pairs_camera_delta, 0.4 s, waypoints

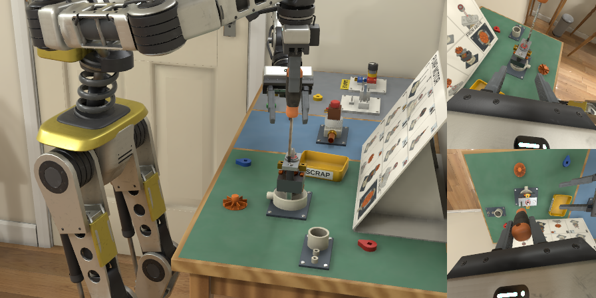R 136 -130 1403, 1 91 42, 4 -42 91, 32. L 144 -70 1585, -1 89 -46, -100 -2 0, 60. Base. Camera 753, 1 -91 -42

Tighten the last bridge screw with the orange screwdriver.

R: position x=+1 y=+4 z=+3 rotation rx=-0.1 ry=+21.7 rz=+10.2 grip=-10 | L: position x=+0 y=+0 z=+0 | base forward=+0 left=+0 turn_left=+0.0
